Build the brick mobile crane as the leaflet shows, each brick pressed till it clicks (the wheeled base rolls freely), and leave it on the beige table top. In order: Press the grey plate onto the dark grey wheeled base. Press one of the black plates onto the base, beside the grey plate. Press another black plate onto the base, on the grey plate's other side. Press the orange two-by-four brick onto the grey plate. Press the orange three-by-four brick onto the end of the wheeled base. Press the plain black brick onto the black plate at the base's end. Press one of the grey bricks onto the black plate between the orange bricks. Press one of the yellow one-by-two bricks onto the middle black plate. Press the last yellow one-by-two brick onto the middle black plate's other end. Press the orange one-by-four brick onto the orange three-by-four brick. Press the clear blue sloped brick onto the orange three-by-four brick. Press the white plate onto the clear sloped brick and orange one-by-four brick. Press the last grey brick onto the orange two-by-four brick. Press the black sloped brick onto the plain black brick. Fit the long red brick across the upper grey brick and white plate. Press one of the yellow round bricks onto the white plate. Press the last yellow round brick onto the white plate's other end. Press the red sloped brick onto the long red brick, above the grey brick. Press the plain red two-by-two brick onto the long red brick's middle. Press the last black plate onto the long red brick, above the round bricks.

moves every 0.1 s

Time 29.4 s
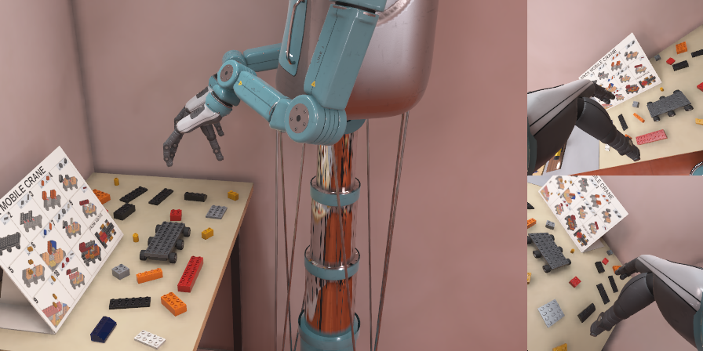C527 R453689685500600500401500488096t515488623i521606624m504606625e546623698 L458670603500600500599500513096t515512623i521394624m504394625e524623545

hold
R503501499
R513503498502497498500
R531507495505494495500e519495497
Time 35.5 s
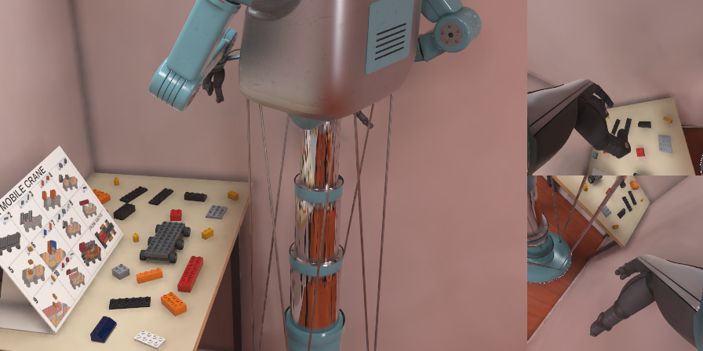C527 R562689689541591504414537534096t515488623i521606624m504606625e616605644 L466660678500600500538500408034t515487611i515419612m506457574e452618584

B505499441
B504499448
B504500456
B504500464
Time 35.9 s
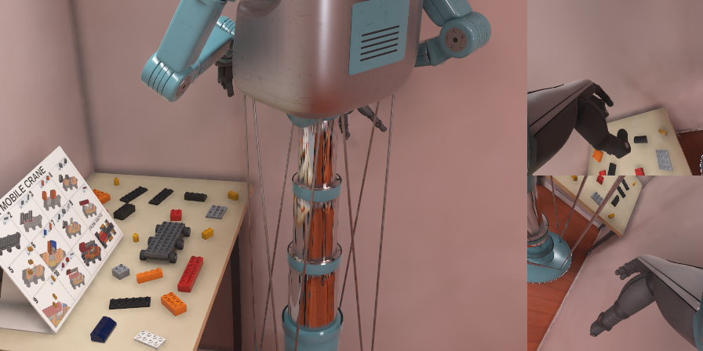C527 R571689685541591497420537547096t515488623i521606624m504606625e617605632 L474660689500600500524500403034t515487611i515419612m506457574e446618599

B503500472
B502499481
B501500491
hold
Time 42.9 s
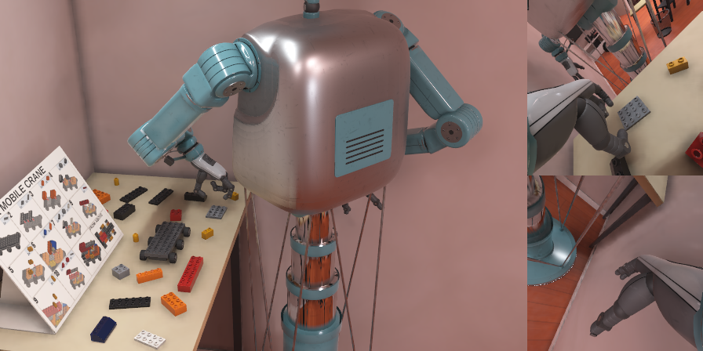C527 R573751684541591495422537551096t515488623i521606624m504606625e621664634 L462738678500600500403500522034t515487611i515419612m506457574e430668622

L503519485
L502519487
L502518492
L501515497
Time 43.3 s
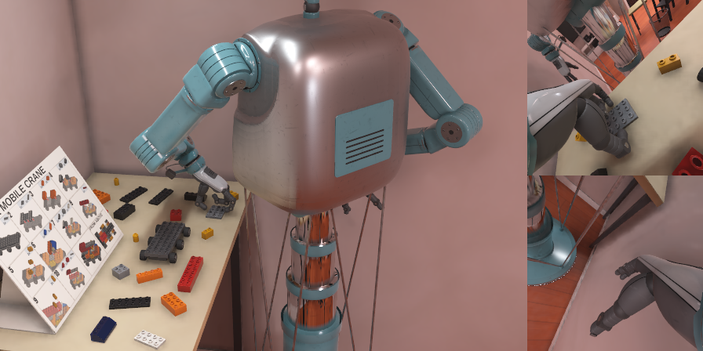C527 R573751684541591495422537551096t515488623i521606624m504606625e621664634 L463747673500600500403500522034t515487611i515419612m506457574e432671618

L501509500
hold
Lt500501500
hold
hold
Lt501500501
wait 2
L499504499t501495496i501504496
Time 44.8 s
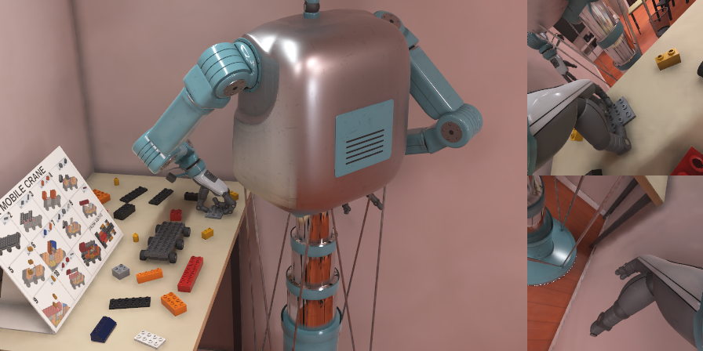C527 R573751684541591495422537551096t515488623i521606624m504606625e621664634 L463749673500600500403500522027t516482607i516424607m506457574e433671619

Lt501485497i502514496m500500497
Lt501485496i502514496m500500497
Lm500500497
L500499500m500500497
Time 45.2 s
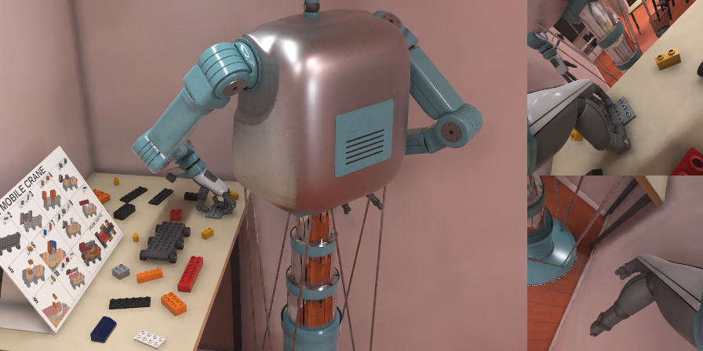C527 R573751684541591495422537551096t515488623i521606624m504606625e621664634 L463749673500600500403500522026t516481607i516424607m506457570e433671619

L500496500i502515495m500500497
L500493500
L500491500m500500497
hold
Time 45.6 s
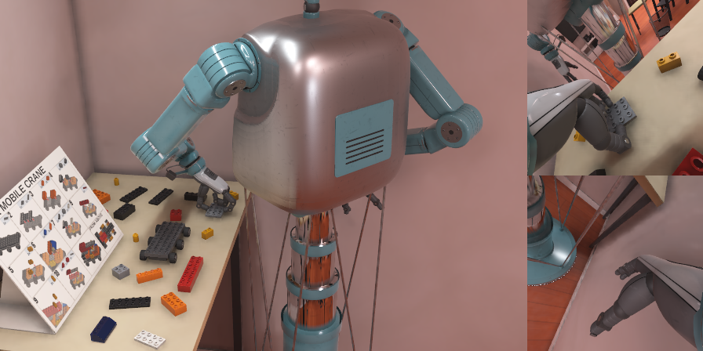C527 R573751684541591495422537551096t515488623i521606624m504606625e621664634 L463746673500600500403500522026t517481607i516424607m506456567e432671618

L500498500m500500497
hold
hold
Lm500499499
Le506506497
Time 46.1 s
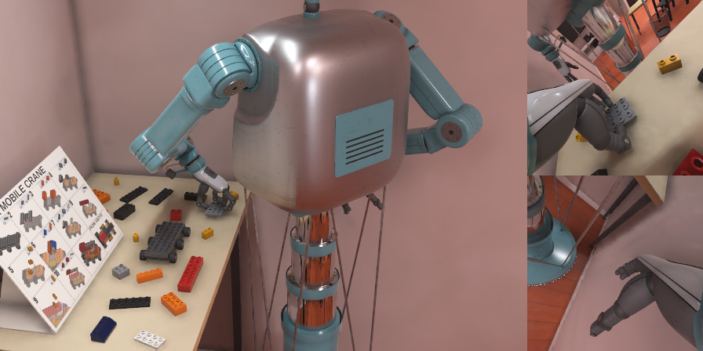C527 R573751684541591495422537551096t515488623i521606624m504606625e621664634 L463746673500600500403500522026t517481607i516424607m506456564e432671618

Le512510495
Le515512494
L500500500e513510495
Le508507497
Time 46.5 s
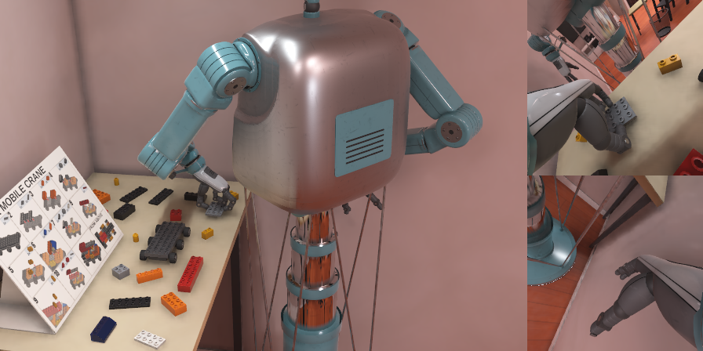C527 R573751684541591495422537551096t515488623i521606624m504606625e621664634 L463746673500600500403500522026t517481607i516424607m506456563e437675616

hold
hold
hold
L496492494
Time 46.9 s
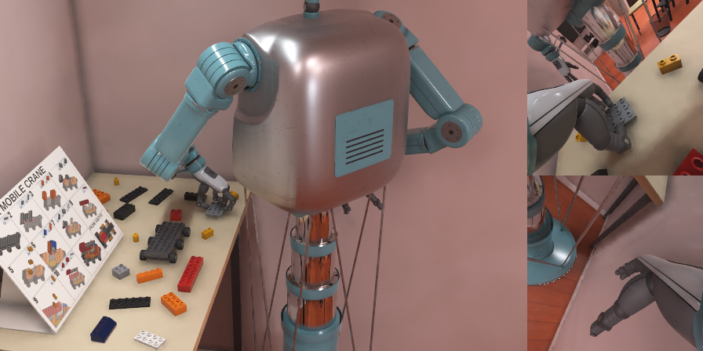C527 R573751684541591495422537551096t515488623i521606624m504606625e621664634 L463746673500600500403500522026t517481607i516424607m506456563e438676616

L492484487500498500500
L487483481499486500500
L485487477499473499500
L480488470499465499500
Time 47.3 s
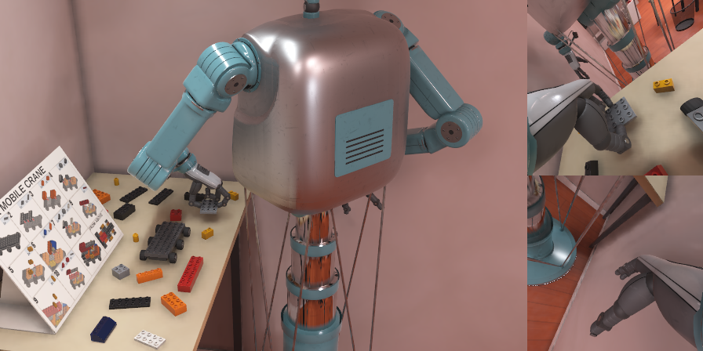C527 R573751684541591495422537551096t515488623i521606624m504606625e621664634 L458739664500600499400500497026t517481607i516424607m506456563e433675603

L474486463499462499500
L471486460498461500500
L471487459498461499500
L471491458499461499500
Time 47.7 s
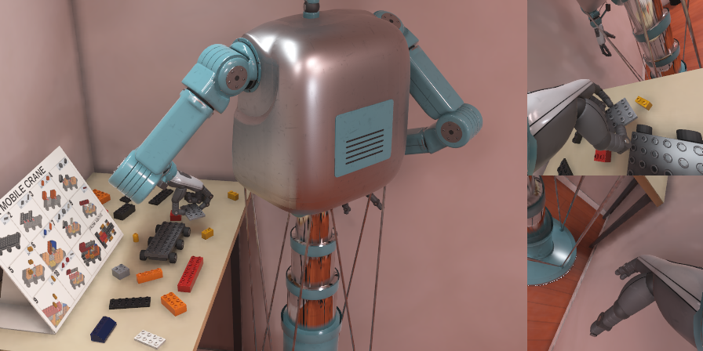C527 R573751684541591495422537551096t515488623i521606624m504606625e621664634 L447733647502600498417500444026t517481607i516424607m506456563e428667573

L471495457499461499500
L471498457499461499500
L471500458500462499500t499485495
L475501465500464499500e504463465
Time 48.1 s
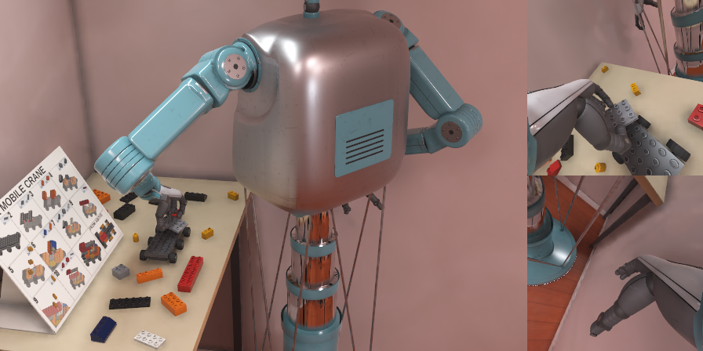C527 R573751684541591495422537551096t515488623i521606624m504606625e621664634 L436732629505600499459501409026t516481607i516424607m506456563e428649551

L481503472499467500500
L486508479499479500500
L489512484
L493510491
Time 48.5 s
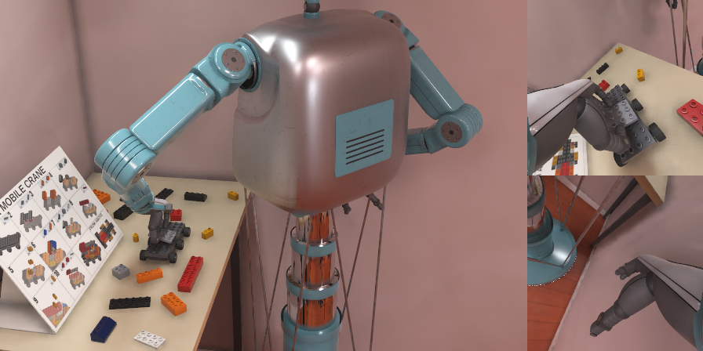C527 R573751684541591495422537551096t515488623i521606624m504606625e621664634 L431735622505600499483500401026t516481607i516424608m506456563e430642544

L498504496
hold
hold
hold
hold
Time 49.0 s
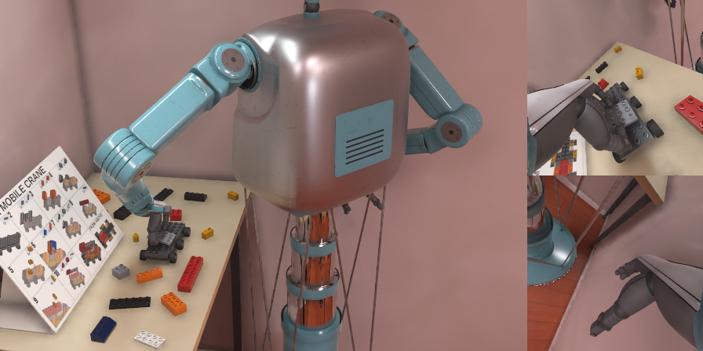C527 R573751684541591495422537551096t515488623i521606624m504606625e621664634 L431736621505600499483500402026t515481607i516424608m506456563e430642544

hold
L499500500499499493500
L499500500498499486500
L498499501497500482500
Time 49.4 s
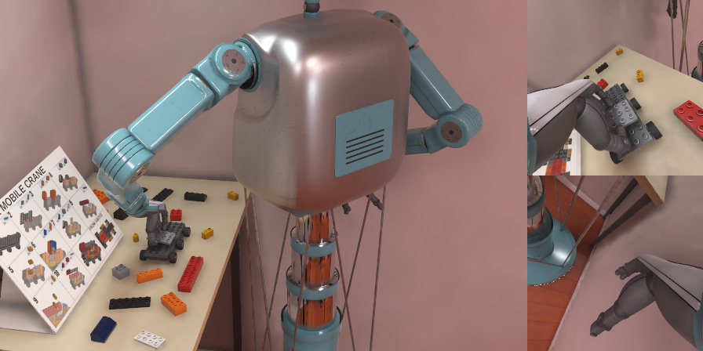C527 R573751684541591495422538551096t515488623i521606624m504606625e621664634 L431736621518598498484501401026t515481607i516424608m506456563e429643545

L499499502498500483500
L500498501499500489500
hold
L500500500
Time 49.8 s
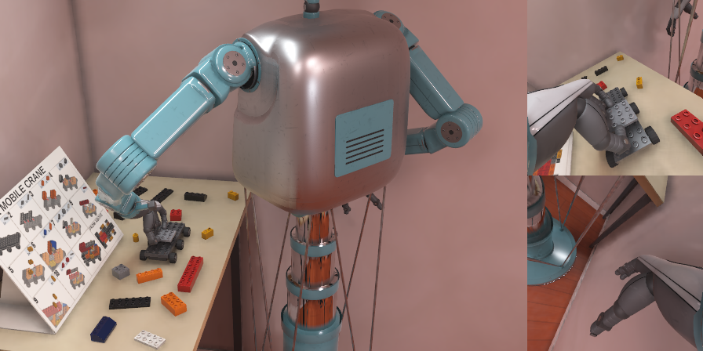C527 R573751684541591495422537551096t515488623i521606624m504606625e621664634 L431735621531595497483502401026t515481607i516424608m506456563e430647547

hold
hold
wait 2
L500505500500500499500
L500510500
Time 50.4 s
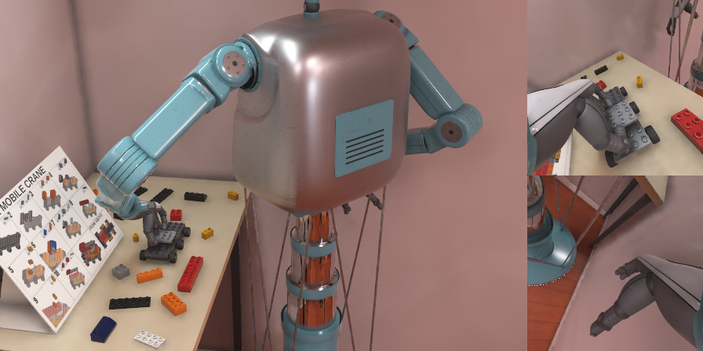C527 R573751684541591495422537551096t515488623i521606624m504606625e621664634 L431737621531595497484502401026t515481607i516424608m506456563e431648547

L501509500
L501505500
L500503499
hold
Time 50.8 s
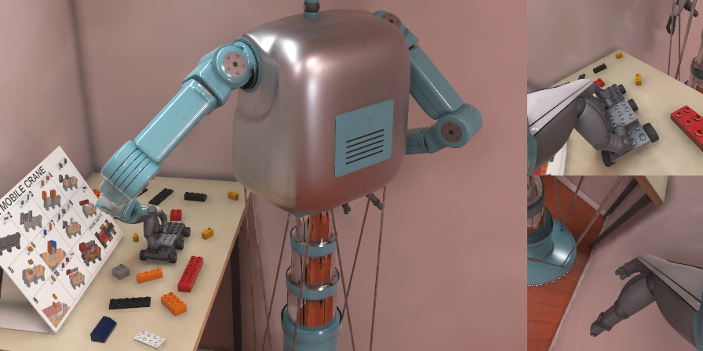C527 R573751684541591495422537551096t515488623i521606624m504606625e621664634 L431739621531595497483502401026t515481607i516424608m506456563e432651548

L500501500
hold
hold
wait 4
Lt500492498i501508498
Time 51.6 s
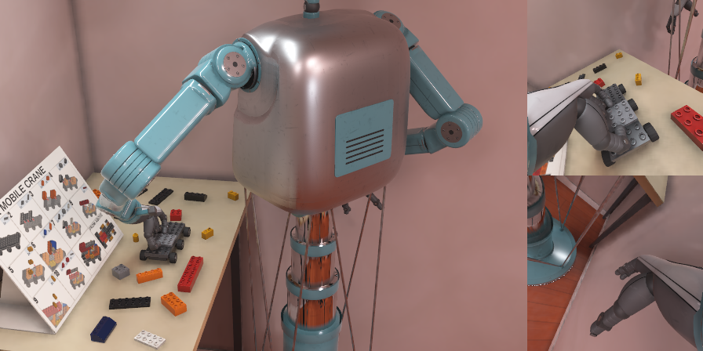C527 R573751684541591495422537551096t515488623i521606624m504606625e621664634 L431739621531595497484502401026t515481607i516424608m506456563e432651548

Lt500500499i500501500
Lt499501500i500499500
Lt499502501i500498500
Lt499503502i499497501
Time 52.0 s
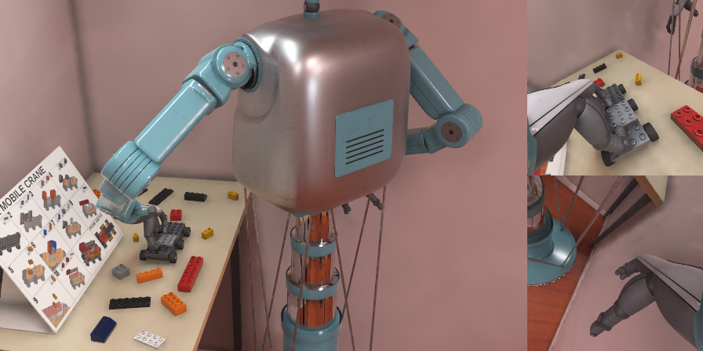C527 R573751684541591495422537551096t515488623i521606624m504606625e621664634 L431739621531595497484502401028t515482608i516423608m506456563e432651548

Lt499504502i499497502
Lt500503502i499497503m500500501
Lt500503503
hold
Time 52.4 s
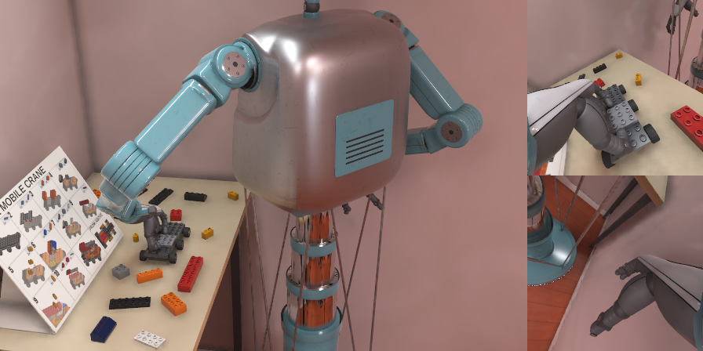C527 R573751684541591495422537551096t515488623i521606624m504606625e621664634 L431739621531595497484502401033t515486610i515420610m506456564e432651548

Lt499502502i500499501
Li500499501
Li500499501
L500499500
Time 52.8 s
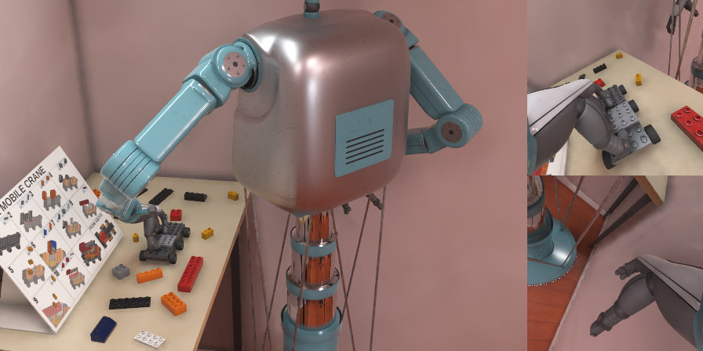C527 R573751684541591495422537551096t515488623i521606624m504606625e621664634 L431739621531595497484502401034t515487611i515420611m506455564e432651548

L500496500
L500494500
L500492500t500500499m500501504
L500493500m500501507
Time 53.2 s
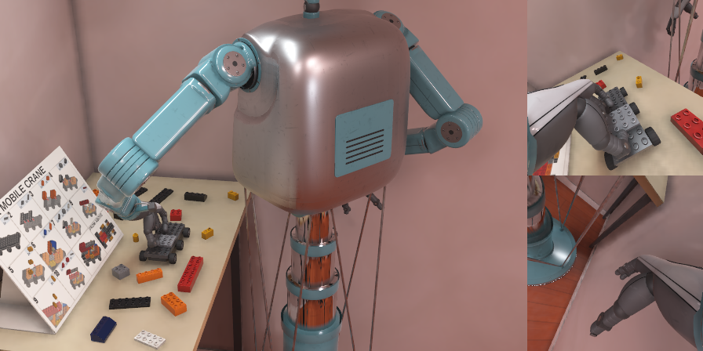C527 R573751684541591495422537551096t515488623i521606624m504606625e621664634 L431736621531595497484502401035t514488612i515419612m506456565e431649547

Li500500499m500501507
Lt501500499m500500506
hold
hold
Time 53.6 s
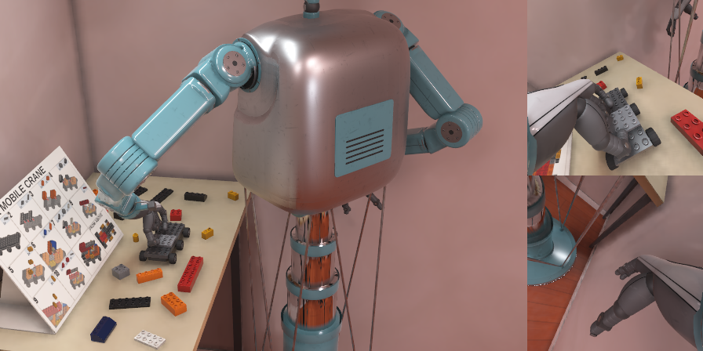C527 R573751684541591495422537551096t515488623i521606624m504606625e621664634 L431736621531595497484502401034t515487610i515419611m506457573e431648547

L500500500500500502500t501495496i501506496m500500501
L500500500500500505500t502489496i502511497m500500501
L500500500501500506500t502489497i502512498
L500500500501500506500t501489499i501510500
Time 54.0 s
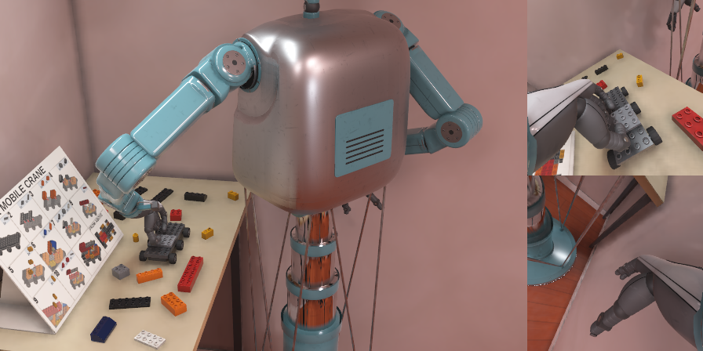C527 R573751684541591495422538551096t515488623i521606624m504606625e621664634 L431736621526596497483501401021t517479607i517429608m506457574e430646546

L500500500501500506500t501492500i501511500
L500500500501500507500i501511500
L500500500501500507500t501497500i501505500e495491500
L501501500501500506500t500495500i500505500
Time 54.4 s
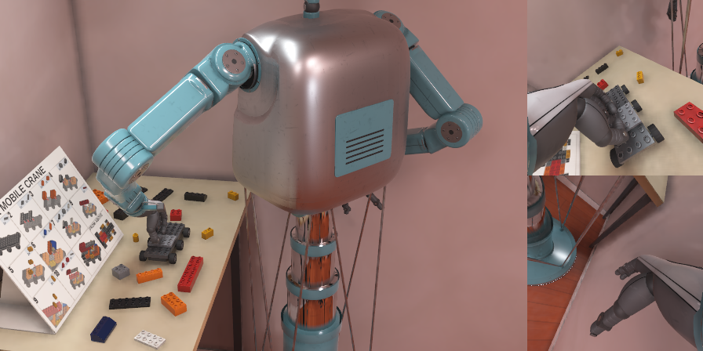C527 R573751684541591495422538551096t515488623i521606624m504606625e621664634 L431736621517599498483501401007t518470607i518440608m506457574e429643546

L500501500501500506500t500493500i500503500
L500500500501500506500t500500499i501505498m500500499
L500500500501500506500t500502499i500501499m500500501
L501500500501500506500t500498500
